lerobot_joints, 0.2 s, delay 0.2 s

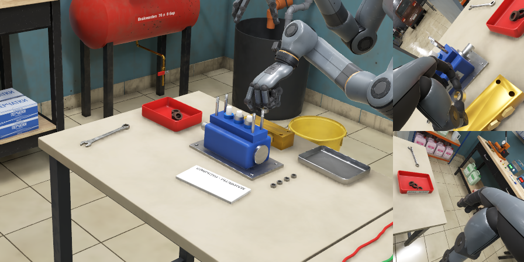R joints 9 10 -18 135 -2 -106 22, 480 -175 263, 0 0 -100, 100 0 0, 96, tips 17 -13 122, 29 106 123, 6 107 125, -18 107 121. L joints 20 29 -59 112 -4 -108 94, 458 112 88, -8 11 -99, -81 -58 0, 9, tips 17 -27 108, 25 -63 109, 6 -44 66, -13 -41 58. Torso joints 740. Base. Camera 634 1745 787, 0 -90 -43, -100 -3 5
{"right_j1.pos": 9.2, "right_j2.pos": 9.6, "right_j3.pos": -17.6, "right_j4.pos": 135.0, "right_j5.pos": -1.5, "right_j6.pos": -105.9, "right_j7.pos": 21.9, "right_grip.pos": 100, "right_thumb_x.pos": 16.9, "right_thumb_y.pos": -12.7, "right_thumb_z.pos": 121.9, "right_index_x.pos": 29.1, "right_index_y.pos": 106.0, "right_index_z.pos": 123.5, "right_middle_x.pos": 5.6, "right_middle_y.pos": 107.0, "right_middle_z.pos": 124.6, "right_ring_x.pos": -18.0, "right_ring_y.pos": 106.8, "right_ring_z.pos": 121.1, "left_j1.pos": 20.4, "left_j2.pos": 29.1, "left_j3.pos": -59.3, "left_j4.pos": 112.3, "left_j5.pos": -4.0, "left_j6.pos": -108.4, "left_j7.pos": 93.7, "left_grip.pos": 10, "left_thumb_x.pos": 17.0, "left_thumb_y.pos": -27.4, "left_thumb_z.pos": 107.6, "left_index_x.pos": 25.4, "left_index_y.pos": -63.3, "left_index_z.pos": 108.8, "left_middle_x.pos": 5.6, "left_middle_y.pos": -43.5, "left_middle_z.pos": 65.7, "left_ring_x.pos": -13.4, "left_ring_y.pos": -41.1, "left_ring_z.pos": 57.8, "t1.pos": 739.8, "forward.pos": 0.0, "left.pos": 0.0, "turn_left.pos": 0.0}

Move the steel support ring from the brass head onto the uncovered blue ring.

{"right_j1.pos": 9.2, "right_j2.pos": 9.6, "right_j3.pos": -17.6, "right_j4.pos": 135.0, "right_j5.pos": -1.5, "right_j6.pos": -105.9, "right_j7.pos": 21.8, "right_grip.pos": 100, "right_thumb_x.pos": 16.8, "right_thumb_y.pos": -12.7, "right_thumb_z.pos": 121.9, "right_index_x.pos": 29.1, "right_index_y.pos": 105.9, "right_index_z.pos": 123.5, "right_middle_x.pos": 5.6, "right_middle_y.pos": 107.0, "right_middle_z.pos": 124.6, "right_ring_x.pos": -18.0, "right_ring_y.pos": 106.8, "right_ring_z.pos": 121.1, "left_j1.pos": 25.9, "left_j2.pos": 34.0, "left_j3.pos": -49.2, "left_j4.pos": 115.4, "left_j5.pos": 4.6, "left_j6.pos": -110.8, "left_j7.pos": 85.7, "left_grip.pos": 0, "left_thumb_x.pos": 17.9, "left_thumb_y.pos": -30.8, "left_thumb_z.pos": 105.9, "left_index_x.pos": 25.5, "left_index_y.pos": -58.4, "left_index_z.pos": 106.7, "left_middle_x.pos": 5.6, "left_middle_y.pos": -44.1, "left_middle_z.pos": 63.7, "left_ring_x.pos": -13.4, "left_ring_y.pos": -43.4, "left_ring_z.pos": 56.2, "t1.pos": 739.7, "forward.pos": 0.0, "left.pos": 0.1, "turn_left.pos": 0.0}
